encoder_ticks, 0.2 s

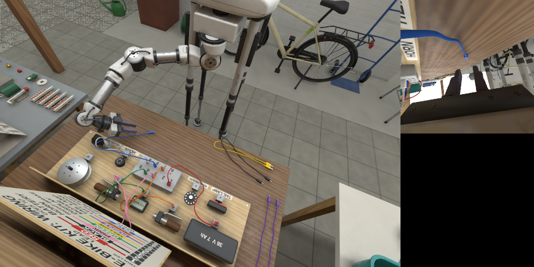R joints 63 89 -109 63 -42 111 -132, 654 -216 871, -54 61 -58, -75 -66 0, 27. Torso joints 641. Base. Camera 1041 255 1658, -54 -16 -83, -41 91 9
2770,3063,804,2764,1570,3309,550,27,641,0,0,2048

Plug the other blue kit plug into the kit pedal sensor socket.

2801,3066,805,2837,1571,3275,579,27,641,0,0,2048
